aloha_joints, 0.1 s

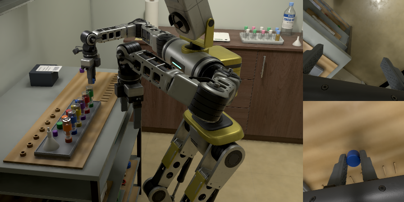R joints 86 93 -86 110 -90 90 56, 336 -455 927, 0 -1 -100, -63 -78 1, 24. L joints 111 50 -87 116 111 -101 69, 362 179 1061, 0 0 -100, 0 100 0, 110. Torso joints 381. Base. Camera 687 1117 1607, -35 -82 -45, -92 38 1
[1.929, 0.865, -1.511, 2.031, 1.931, -1.760, 1.208, 1.00, 1.503, 1.621, -1.501, 1.923, -1.573, 1.575, 0.978, 0.22, 0.381, 0.000, 0.000, 0.000]

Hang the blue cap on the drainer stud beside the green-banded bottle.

[1.928, 0.865, -1.511, 2.031, 1.931, -1.760, 1.208, 1.00, 1.497, 1.484, -1.475, 1.928, -1.567, 1.593, 0.980, 0.19, 0.380, 0.000, 0.000, 0.000]
